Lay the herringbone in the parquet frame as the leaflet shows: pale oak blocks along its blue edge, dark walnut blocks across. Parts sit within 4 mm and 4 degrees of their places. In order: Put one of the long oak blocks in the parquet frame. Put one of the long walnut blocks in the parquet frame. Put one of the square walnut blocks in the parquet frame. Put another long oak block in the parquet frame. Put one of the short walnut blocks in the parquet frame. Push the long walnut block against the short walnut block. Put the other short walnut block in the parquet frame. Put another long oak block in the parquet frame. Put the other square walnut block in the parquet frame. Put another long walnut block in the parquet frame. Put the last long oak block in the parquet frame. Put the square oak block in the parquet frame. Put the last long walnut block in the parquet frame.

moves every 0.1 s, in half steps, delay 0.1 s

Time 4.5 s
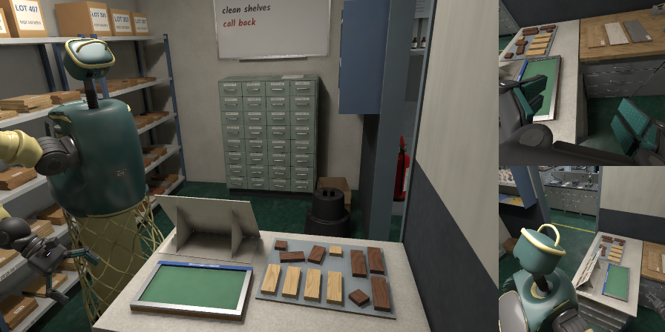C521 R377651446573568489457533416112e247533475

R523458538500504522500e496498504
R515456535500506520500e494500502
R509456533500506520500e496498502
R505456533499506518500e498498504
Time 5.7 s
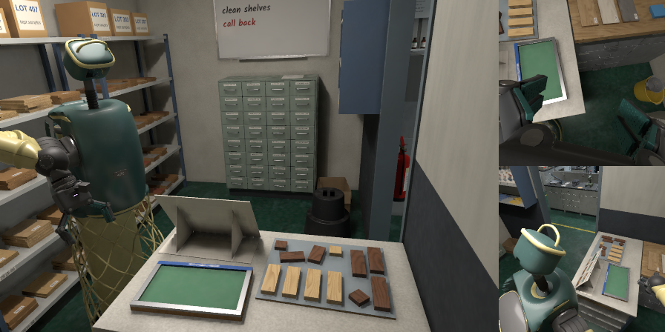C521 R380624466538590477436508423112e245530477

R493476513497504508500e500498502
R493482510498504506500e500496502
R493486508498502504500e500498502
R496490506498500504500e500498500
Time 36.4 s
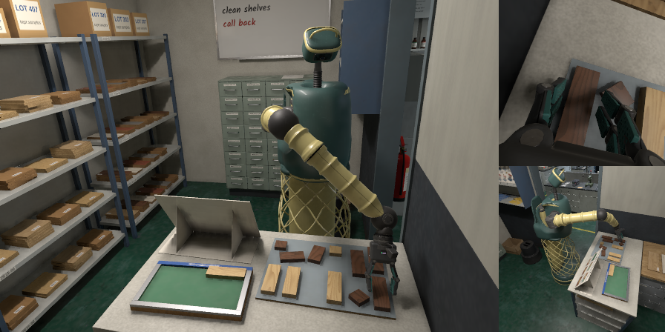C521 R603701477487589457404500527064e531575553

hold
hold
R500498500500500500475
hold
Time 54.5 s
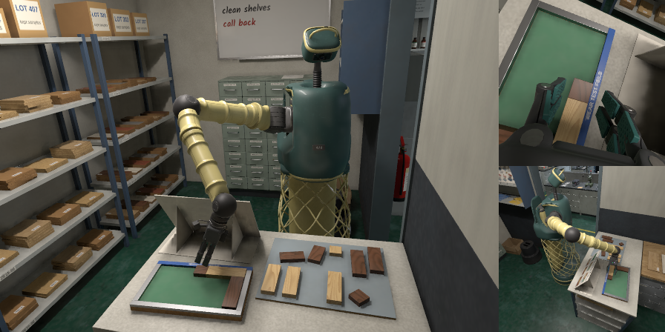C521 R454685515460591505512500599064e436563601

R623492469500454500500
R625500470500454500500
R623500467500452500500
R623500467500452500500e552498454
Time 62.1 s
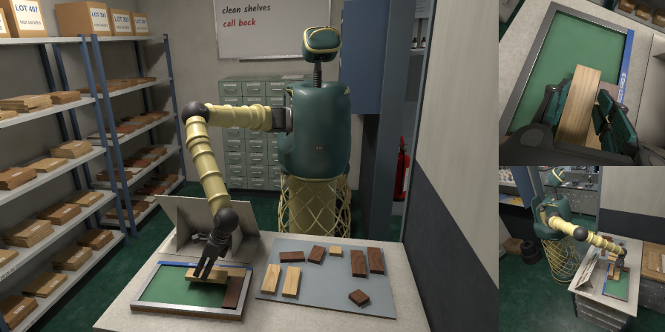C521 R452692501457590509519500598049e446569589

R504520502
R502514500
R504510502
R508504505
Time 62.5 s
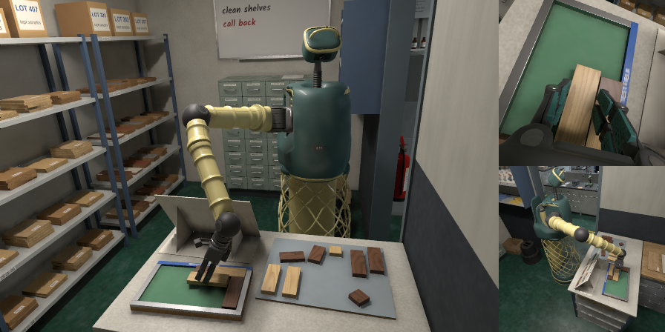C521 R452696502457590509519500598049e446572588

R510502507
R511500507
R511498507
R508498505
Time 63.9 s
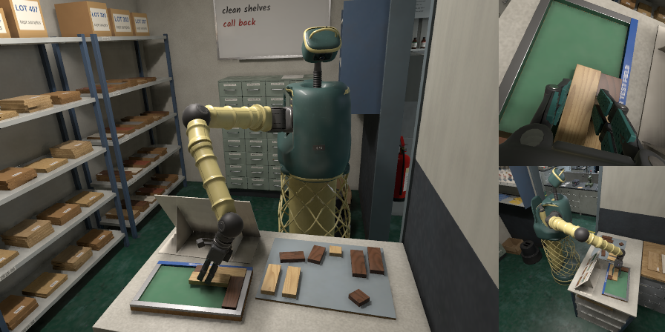C521 R454697503456589508519500598049e446571587

hold
R502498500500500500515
hold
hold
hold
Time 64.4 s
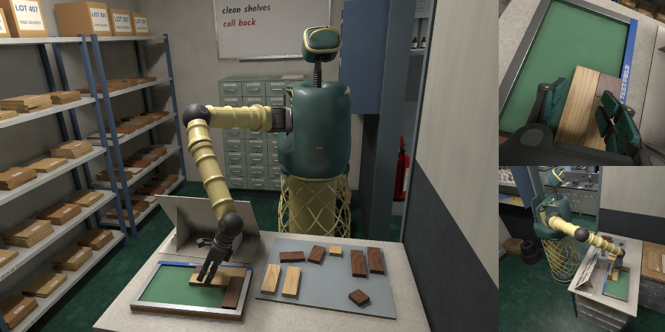C521 R454697503456589508519500598064e447571587

hold
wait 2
R506484502
R513466507500500498500
R529446510500498498500
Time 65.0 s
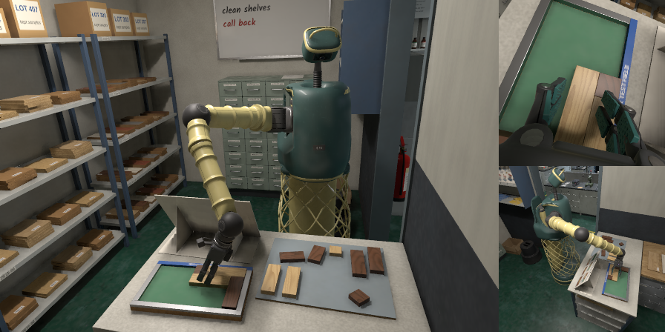C521 R454696503456589508519500598064e446570588

R549434514500494500500
R581444522502478500500
R606462530502462500500
R618480535500454500500
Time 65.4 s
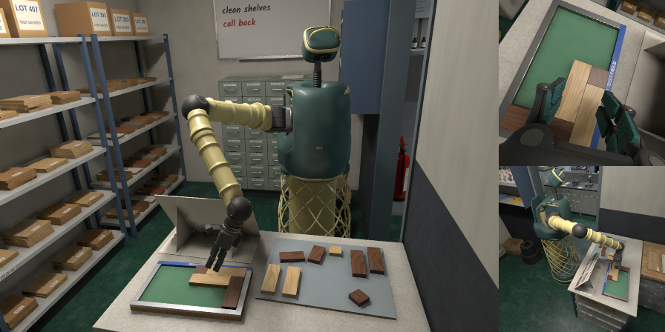C521 R465684507456590505511500599064e447561591

R622492536500454500500
R624500536502454498500
R624500534502454498500
R622500536500452498500e534488479
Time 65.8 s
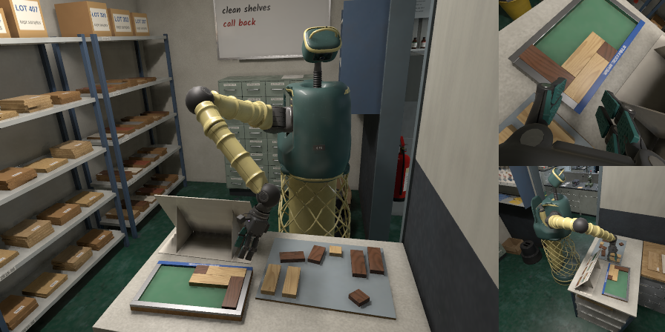C521 R492681515457590489476500597064e452554589

R621500538500452498500e536490477
R623502538502454498500e540490473
R624502536502454498500
R624502536502452498500
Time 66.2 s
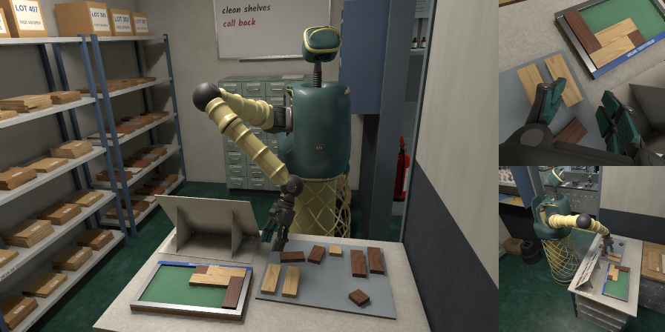C521 R518681523464590475443500582064e461551584

R622502536500452498500
R622510536500454498500
R618520535502456498500
R594540527502470500500
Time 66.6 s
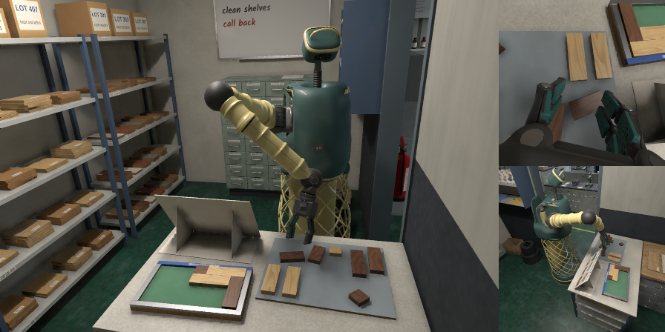C521 R545682531475590465417500556064e474549576

R567556519500488498500
R535556509500496498500
R510542503
R500520502
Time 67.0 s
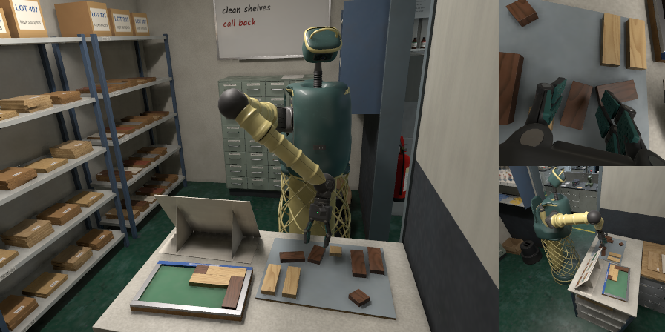C521 R561693535480590462410499544064e486557567

R500504502
R502500500
hold
hold
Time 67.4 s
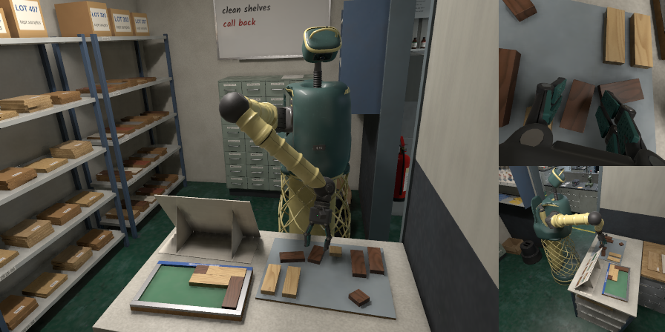C521 R561695536481591462410499544064e486559566

hold
R498500500
hold
hold
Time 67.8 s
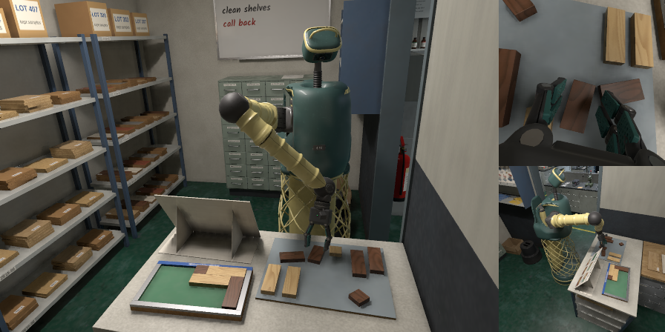C521 R561695536481591462410499544064e486559566

hold
R500506502
R498514502500502500500
R498520502
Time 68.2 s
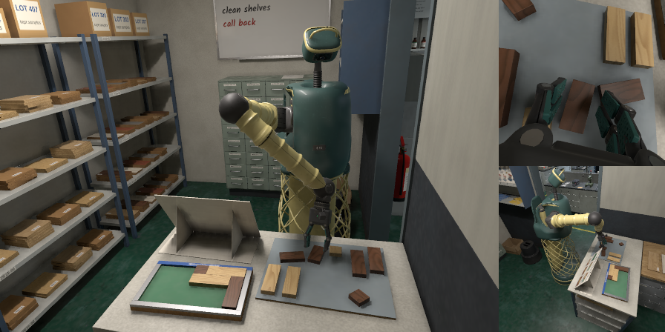C521 R560696536481591462410499544064e486559566

R500522500
R500518500498502500500
R500514500
R500510500
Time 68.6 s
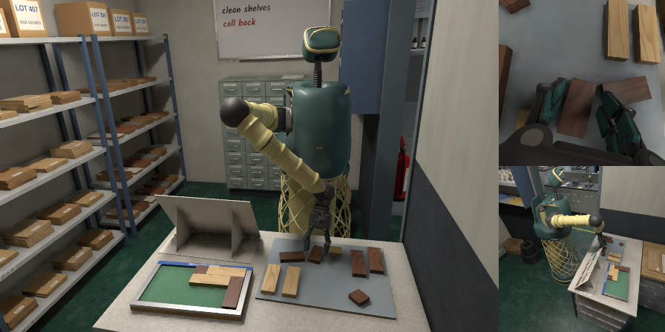C521 R560701536480590462411500545064e487563564

hold
hold
R502500502500500500475
hold
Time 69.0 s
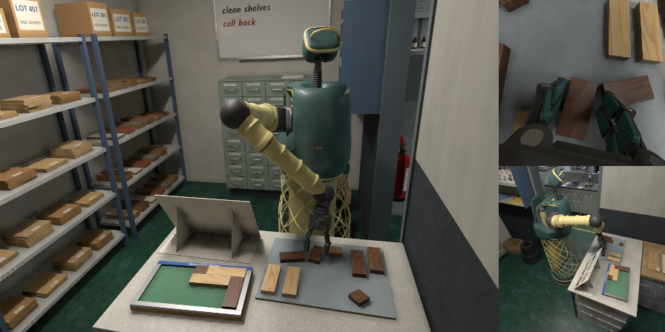C521 R560702536480590462411500545063e487564564

R500500500
hold
hold
hold
R500484500
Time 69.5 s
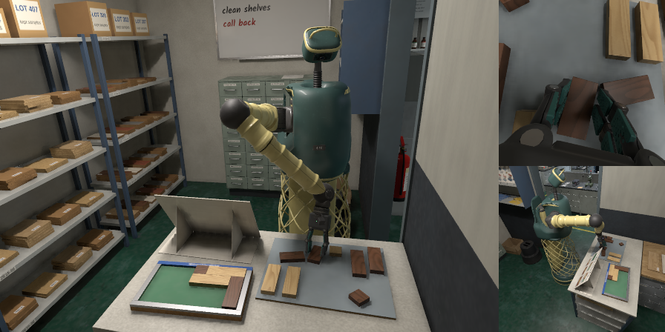C521 R560702536481590462411500545048e487564564

R498466498
R492442495
R479424488
R454420474502498500500
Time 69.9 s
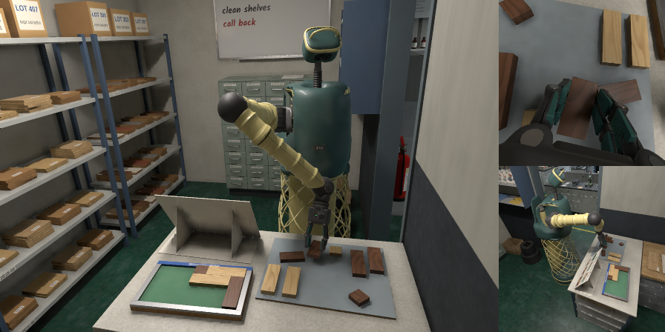C521 R559692535481590462411500545048e485559567

R429430460502494500500
R410454447500492500500
R400478440500492500500
R396492440500492500500
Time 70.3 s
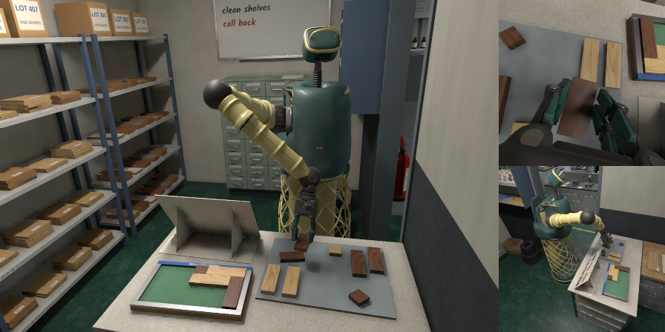C521 R542680525483591461409500541048e471548579

R395496438498492500500
R394498440498492502500
R394500440500492502500
R396500440500490500500
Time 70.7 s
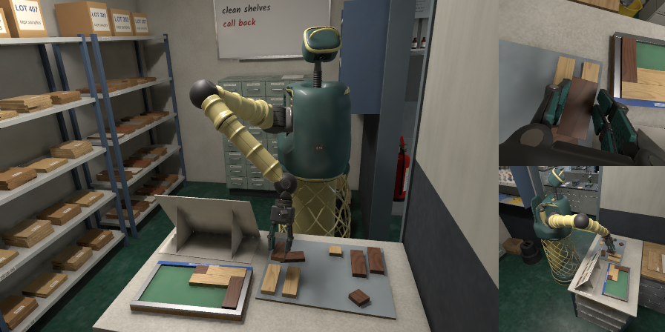C521 R519679512485591460406500535048e456548589

R396498440498490500500
R394498440498492500500
R396498440500492500500
R396500440500492502500
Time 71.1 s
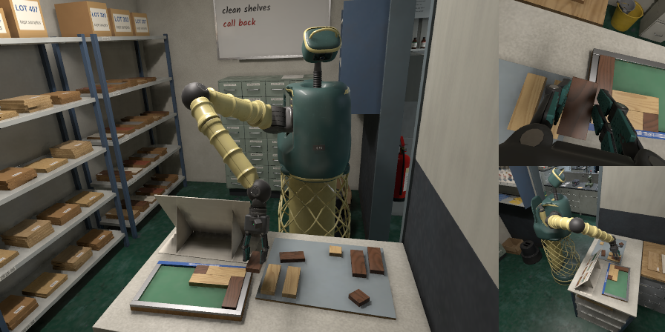C521 R496679498489591460404501528048e447551596

R396500440498492502500
R398506442498490500500
R400516444500492500500
R417534453
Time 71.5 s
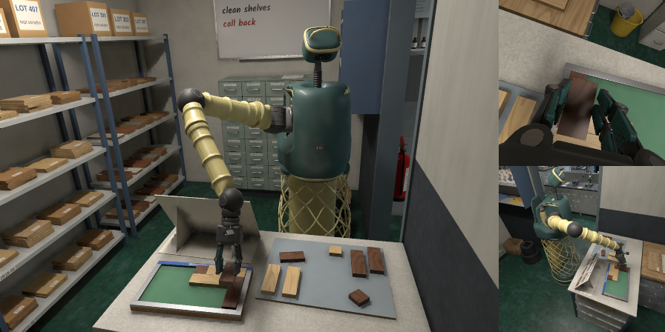C521 R472681485491591459402500522048e441557599

R443548465498498502500
R471546482
R492534495
R502518500
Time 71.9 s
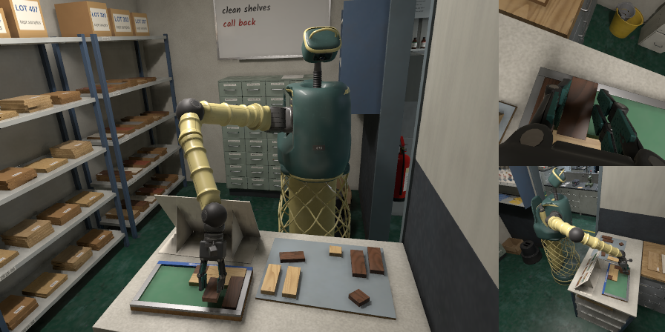C521 R461690478492590458402500520048e439567596

hold
hold
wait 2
R504498502
hold
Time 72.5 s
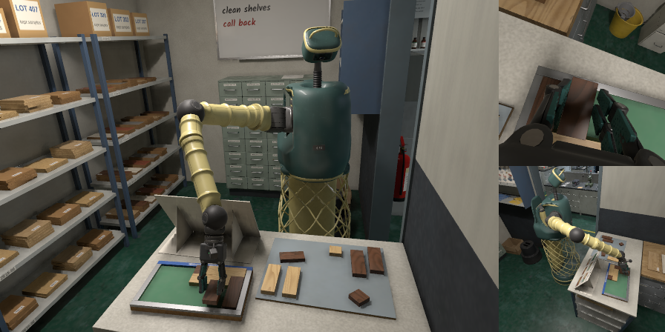C521 R461692478491590458402500520048e440568595

R504498500
hold
hold
hold
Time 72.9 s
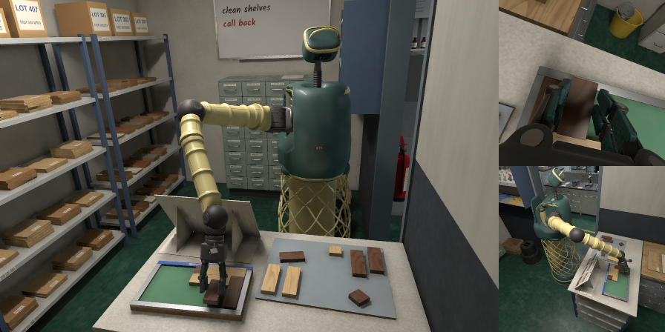C521 R462692478491590458402500520048e440568595

R506506504502500500500
R508514507
R506516504
R504514502
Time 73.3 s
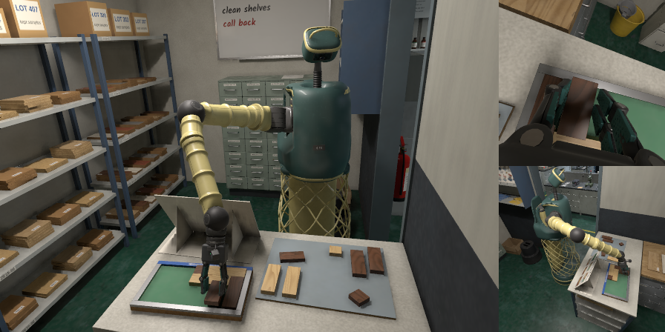C521 R463694479491591459402500520048e440568594

R504508504
R504504506
R503500508
R503500510
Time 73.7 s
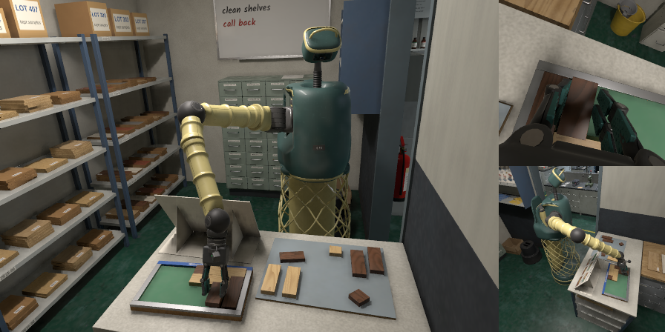C521 R463696480491591459402500520048e441569594

R502502506
R502506506
R504508504
R508506505
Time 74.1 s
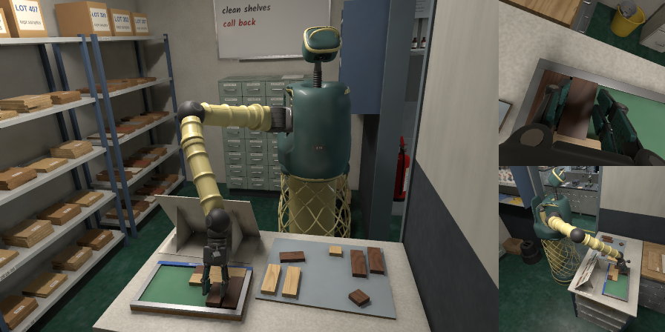C521 R463696480491590458402500520048e440569594

R512504503
R516502501
hold
hold
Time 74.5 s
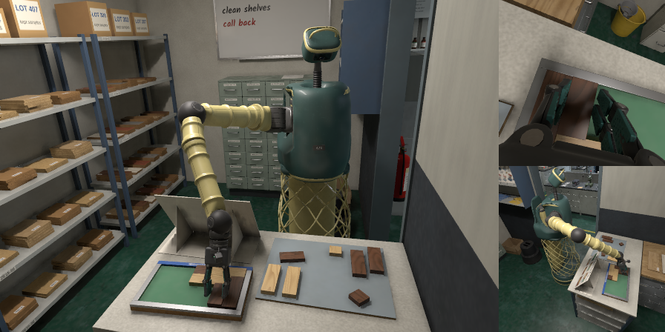C521 R465697480491590458402499520048e441569593

R502498502500500500500
hold
hold
R502498500
hold
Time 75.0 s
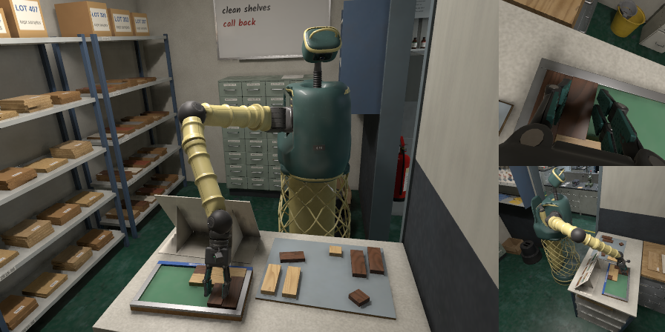C521 R465697480491590458402499520048e441569593

hold
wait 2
R502498500500500500516
hold
hold
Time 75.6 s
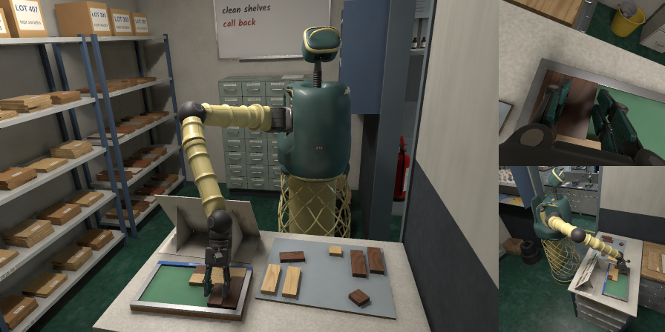C521 R465697480491590458402499520048e441569593

hold
hold
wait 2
R502496502
R506484504502500498500
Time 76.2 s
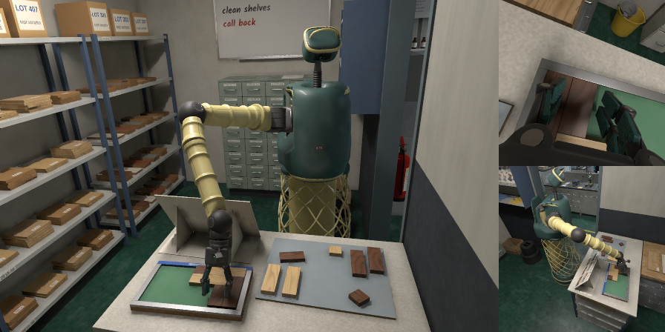C521 R465697480491590458402499520065e441569593

R511468507
R525446516500498500500
R542436529502492500500
R557446541504474498500
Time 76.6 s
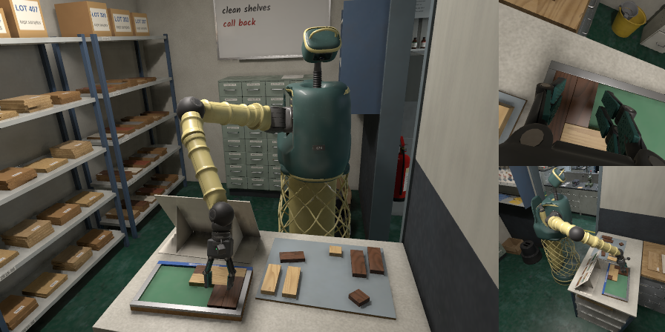C521 R468689483492591459402500518065e440565596

R566466549508454499500
R570486554510446501500
R572494554510444501500
R574498554510444501500
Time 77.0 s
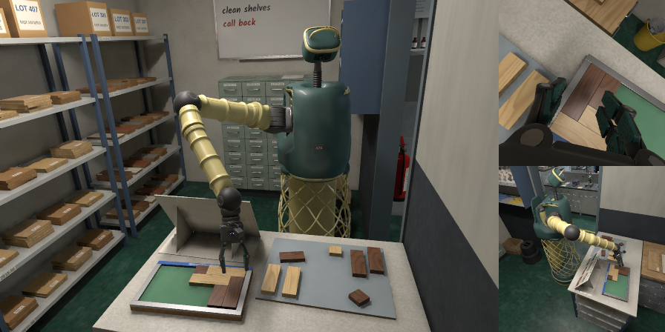C521 R483682493505593463401499485065e436560603

R576500556510444501500
R574500558510442503500
R572502556510442503500
R574502556510444505500
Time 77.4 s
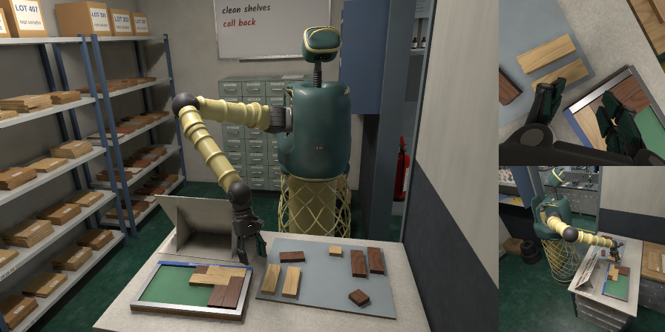C521 R499682506516595474417499445065e433562605

R576500556508444505500
R576500556508444505500
R574500556506444506500
R572502556505444508500
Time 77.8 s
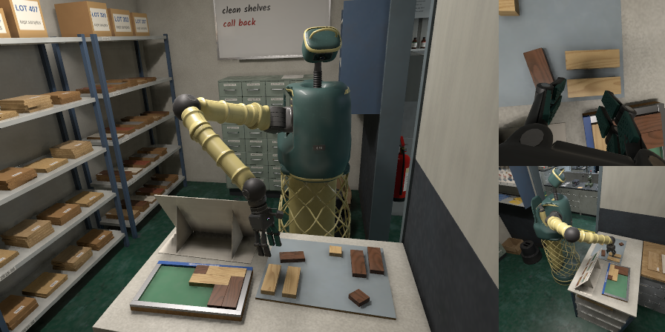C521 R515682518520597487447500415065e435563603

R572504554505444508500
R572510554504444506500
R568520553504448506500
R559540547502466506500
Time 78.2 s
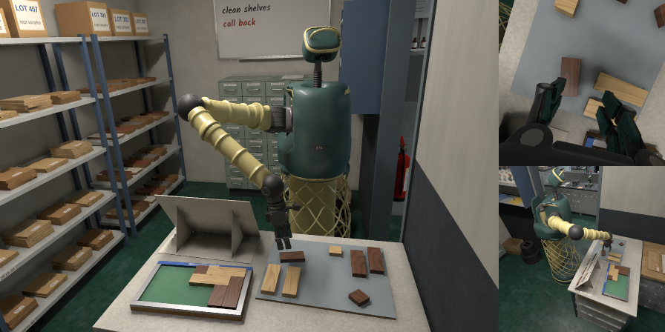C521 R530684530517598498487500401065e440563597

R547556536502484502500
R529552520
R511540509
R502520502
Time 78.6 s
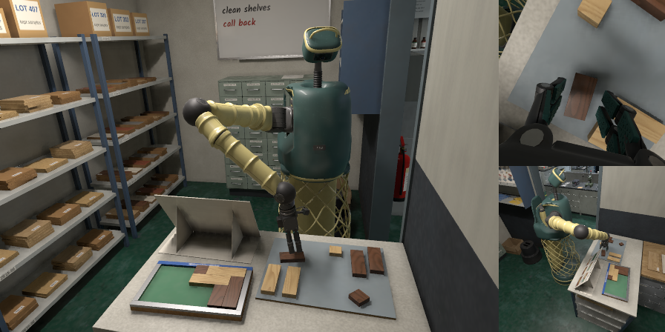C521 R538694536515599501498501400065e447566589

R500506502
hold
hold
hold
hold
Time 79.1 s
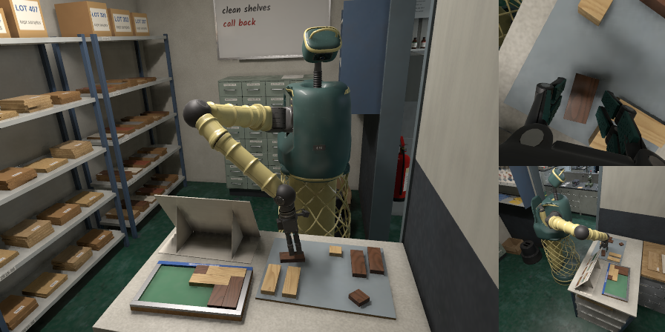C521 R538696537516599501498501400065e448567588

R500500500
hold
R500500500
hold
R500500500
hold
R500504500
R500510498498500502500
R502516496
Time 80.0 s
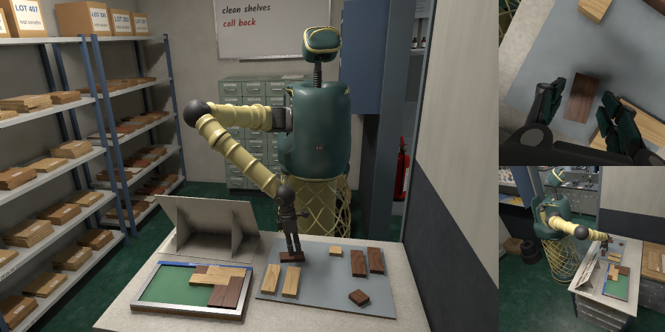C521 R538697536516599500498501400065e447568588

R502522496
R500522496
R500518498
R502514500
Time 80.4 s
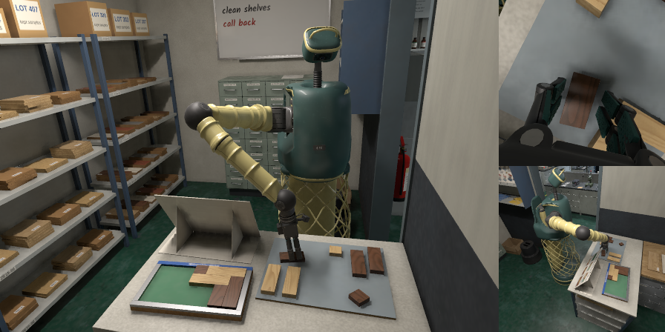C521 R538701535515599500498500400065e449570586

R502508502
hold
R500500500
R500500500500500500475
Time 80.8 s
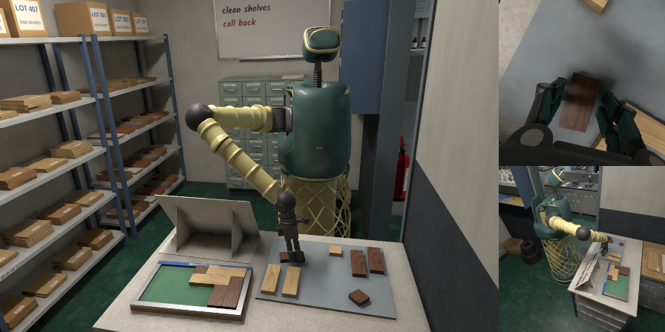C521 R538703536515599500498500400065e449571585

hold
hold
hold
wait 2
R500484500
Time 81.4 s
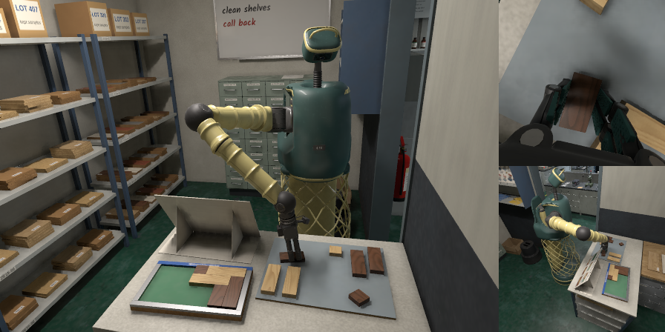C521 R538703536515599500498500400049e449571585

R500466498
R495444492
R485428483500502500500
R469424461500512500500
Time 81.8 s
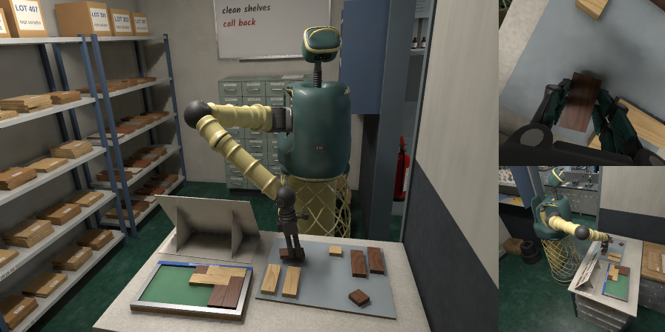C521 R538696535515599500498500400049e448567587

R453430440500528500500
R438454423500540500500
R428476414500548500500
R420492418500552500500
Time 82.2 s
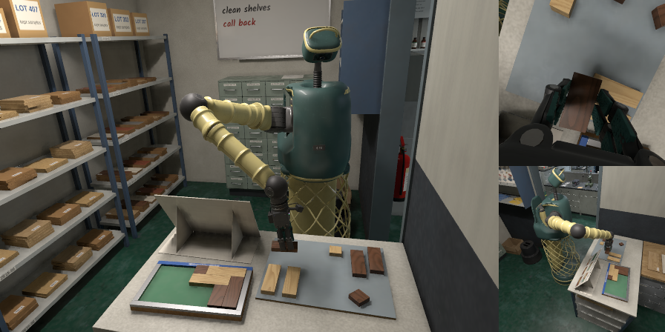C521 R528682523515599497479500402049e444562594

R411498427498552502500
R402500444498552502500
R395498460498552502500
R388498473498552502500
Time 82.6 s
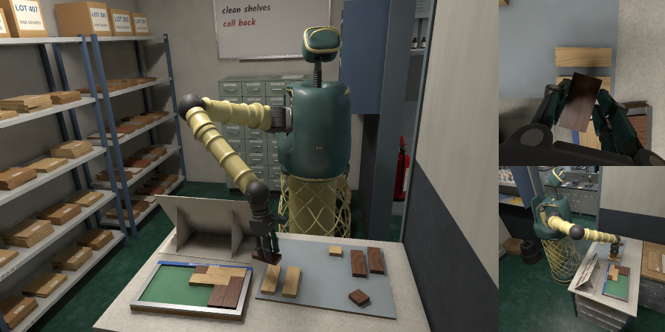C521 R508681507513599491443500418049e441563596

R385498483500552502500
R386500495500552500500
R387500505500552500500
R385498513500552502500
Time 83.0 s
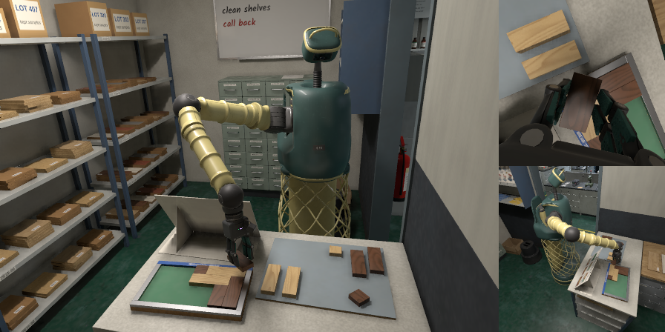C521 R483681502509599487415500447049e434563604

R386496517500552502500
R388498519500552502500
R388500519500552502500
R388508519500552502500
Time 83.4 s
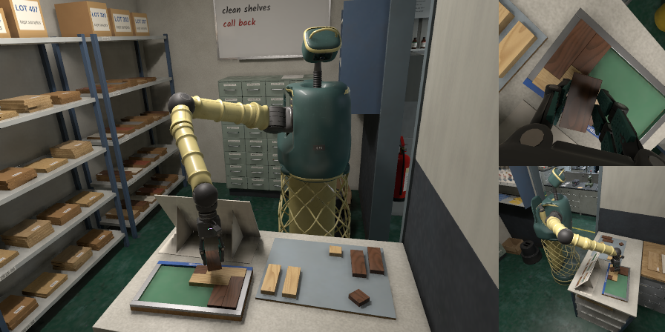C521 R457681505503599484401500484049e427563614

R392518518500548502500
R413532515500530502500
R439546511500514502500
R467544505
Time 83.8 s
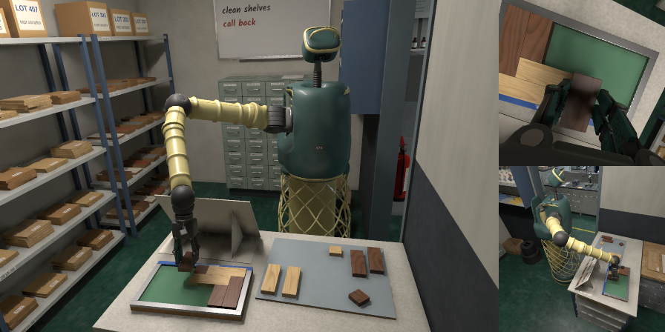C521 R434685509497599484402500517049e422566620

R490534503
R500516500
hold
hold
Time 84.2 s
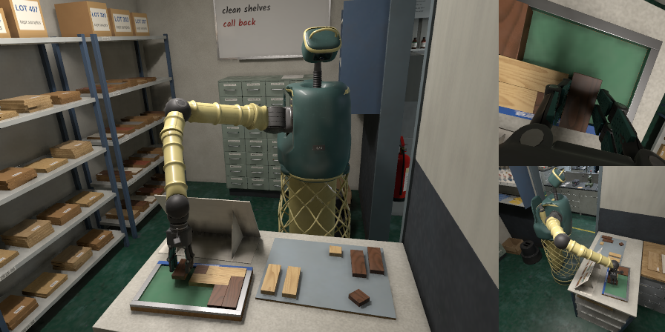C521 R430693510496599484402499519049e422570619

hold
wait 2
R504498500
hold
hold
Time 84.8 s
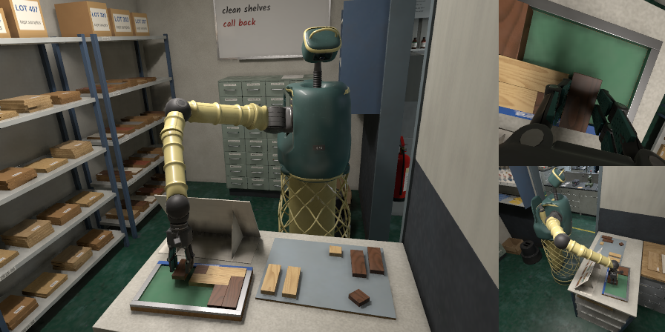C521 R430693510496599484402499519049e422570619

hold
R504506502500500498500
R506514502500498498500
R504520502
